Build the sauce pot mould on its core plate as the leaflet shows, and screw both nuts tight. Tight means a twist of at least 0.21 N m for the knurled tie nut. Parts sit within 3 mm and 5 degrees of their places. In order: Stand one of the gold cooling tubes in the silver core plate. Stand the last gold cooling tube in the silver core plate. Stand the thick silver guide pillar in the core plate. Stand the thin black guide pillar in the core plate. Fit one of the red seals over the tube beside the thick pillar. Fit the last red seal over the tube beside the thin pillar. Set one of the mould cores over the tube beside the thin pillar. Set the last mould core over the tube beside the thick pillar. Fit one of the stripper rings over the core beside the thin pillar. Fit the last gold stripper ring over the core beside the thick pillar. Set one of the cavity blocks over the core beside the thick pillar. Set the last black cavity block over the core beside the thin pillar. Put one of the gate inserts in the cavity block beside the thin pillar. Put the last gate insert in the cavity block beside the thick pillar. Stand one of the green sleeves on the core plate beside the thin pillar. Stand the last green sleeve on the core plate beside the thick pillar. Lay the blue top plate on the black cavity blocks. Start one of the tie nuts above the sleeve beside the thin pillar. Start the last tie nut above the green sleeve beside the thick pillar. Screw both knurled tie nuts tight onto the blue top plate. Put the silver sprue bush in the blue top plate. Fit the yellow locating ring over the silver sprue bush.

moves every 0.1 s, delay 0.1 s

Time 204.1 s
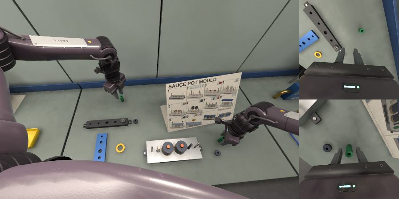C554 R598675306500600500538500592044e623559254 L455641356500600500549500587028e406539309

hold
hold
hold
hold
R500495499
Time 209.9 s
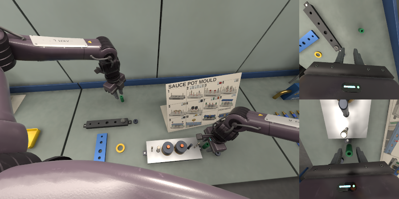C554 R574675297500600500484500599044e620560260 L455642356500600500549500587028e406539309

hold
hold
R500500499501500500466
hold
hold
hold
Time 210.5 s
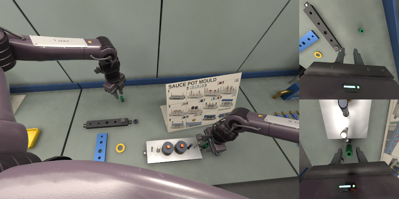C554 R575675297500600500484500599044e620560260 L455642356500600500549500587028e406539309

hold
hold
R500495499500499500500
R500487499500498500500
R499477499500496500500
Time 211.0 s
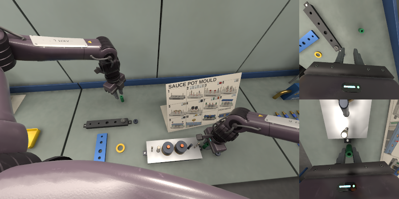C554 R575675297500600500483500599021e620559259 L455642356500600500549500587028e406539309

R499467499500493500500
R499460499500490500500
R499456500500489500500
R496454499499489500500e502479495
R492454499499488500500e499479500
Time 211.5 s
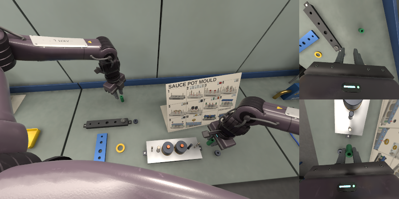C554 R574656298500600501469499595021e624552254 L455642356500600500549500587028e406539309

R483459497500488500500e496482505
R473466494500488500500
R469481493499489500500
R471501494499491500500
R480513496500494500500
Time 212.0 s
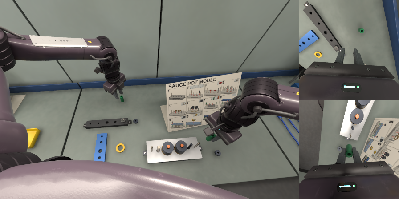C554 R564636296500600500449500586021e621542258 L455641356500600500549500587028e406539309

R491515498500497500500
R499512498
R501508498
R501505498
R500503499
